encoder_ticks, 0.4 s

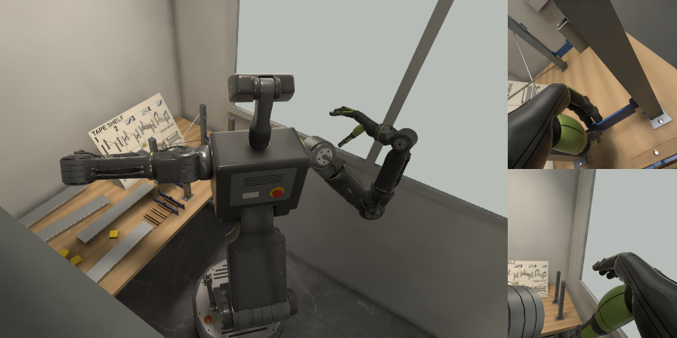R joints 155 139 -63 135 144 -95 27, 119 -318 1246, 40 65 -64, 81 7 58, 96, tips 15 -12 123, 21 106 124, 4 106 125, -13 107 122, -28 104 102. L joints 70 84 -108 121 66 -21 0, 348 286 847, 2 -2 -100, -72 69 -3, 7, tips 15 -36 124, 24 -58 125, 6 -58 125, -10 -42 56, -22 -41 51. Torso joints 456. Base. Camera -661 221 1863, 69 -22 -69, -23 -97 8
3814,3625,1329,3585,3684,970,2354,96,15,-12,123,21,106,124,4,106,125,-13,107,122,-28,104,102,2848,3006,824,3429,2802,1806,2052,7,15,-36,124,24,-58,125,6,-58,125,-10,-42,56,-22,-41,51,456,0,0,2048

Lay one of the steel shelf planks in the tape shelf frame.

3814,3625,1329,3584,3684,970,2353,96,15,-12,123,21,106,124,4,106,125,-13,107,122,-28,104,102,2853,3010,827,3434,2812,1799,2046,27,15,-21,124,24,-72,125,6,-72,125,-10,-40,65,-22,-40,56,456,0,0,2048
